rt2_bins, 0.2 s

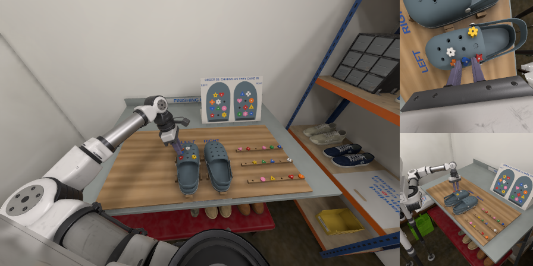R 602 236 115, -3 -33 -94, -93 -33 15, 23. Base. Camera 250 26 570, 71 23 -66, 31 -95 0

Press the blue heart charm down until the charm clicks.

0 128 128 127 128 128 128 254 128 128 128
